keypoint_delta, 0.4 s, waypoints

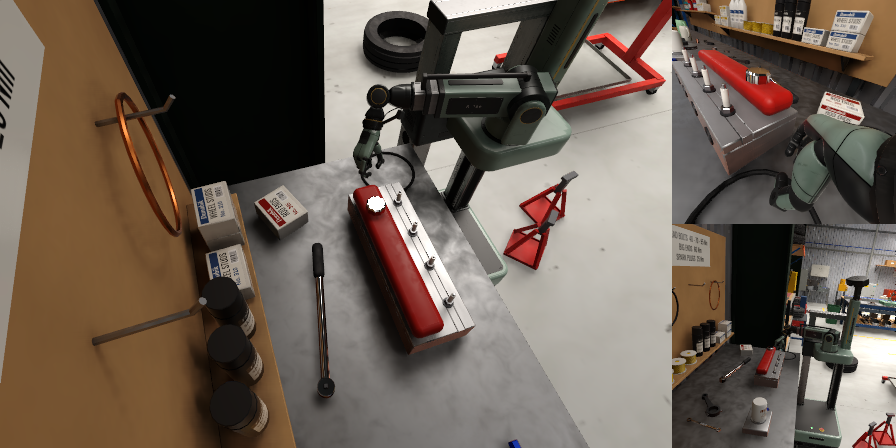R 138 949 805, 30 91 -27, -67 0 -75, 15, tips 17 26 107, 17 68 108, 6 43 74, -10 40 66. Camera 1011, 1 84 54, 100 -2 0

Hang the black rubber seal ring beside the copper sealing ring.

R497558481t500500500m500500499r500500500
